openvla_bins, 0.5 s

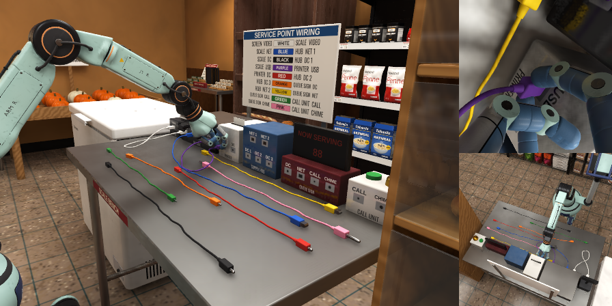R -31 -26 1184, 51 63 58, 63 -74 24, 22, tips 0 28 102, 14 -4 140, -14 -3 140. Base. Camera 1153, 1 -96 -28

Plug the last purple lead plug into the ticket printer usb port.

121 129 123 128 128 128 13 128 128 128 128 128 128 128 128 128 128 128 128
